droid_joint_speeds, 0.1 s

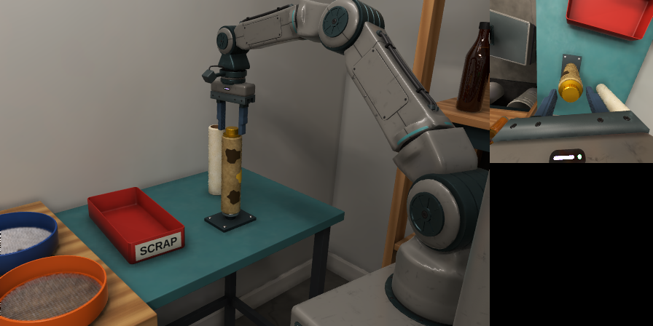R joints 11 46 22 61 -16 75 -102, 701 1 275, 0 1 -100, 93 36 0, 56. Torso joints 512. Camera -271 608 603, 78 -52 -35, -55 -84 3

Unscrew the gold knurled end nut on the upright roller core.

[-0.21, -0.01, -0.41, -0.06, 0.31, 0.02, 1.82, 0.49, 0.000]
